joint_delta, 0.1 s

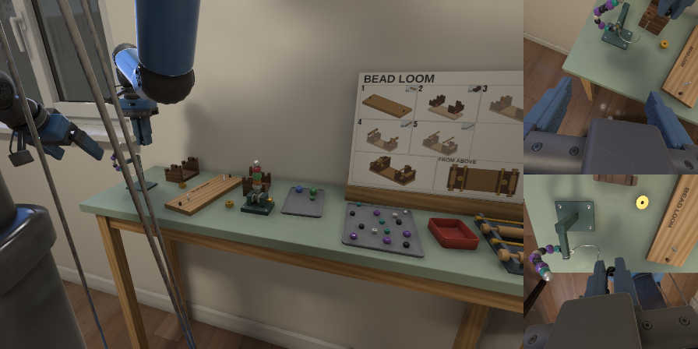R joints -28 24 80 0 -104 42, 520 14 994, -1 -1 -100, -24 -97 1, 12. L joints -21 -33 130 -7 -54 11, 372 127 1007, 67 -15 -73, -22 -98 0, 94. Torso joints 831. Base. Camera -312 -246 1197, 92 -10 -37, -11 -99 -2

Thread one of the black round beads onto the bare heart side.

R484523463503517517488 L498500500499500502500 B500500500
